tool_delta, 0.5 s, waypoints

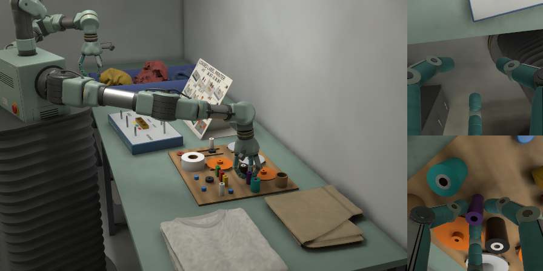R 169 818 1546, 12 99 0, -69 8 72, 26, tips 0 -19 147, 19 11 146, -19 11 146. L -504 607 2140, 0 100 0, 66 0 -75, 61, tips 0 39 146, 33 -19 147, -33 -19 147. Base. Camera 866, 0 40 92, 100 0 0

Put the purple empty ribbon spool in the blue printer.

R500500501500500500478t500507498i494496498m506496498 L500500500500500500501t500500500i500500500m500500500 B500500500
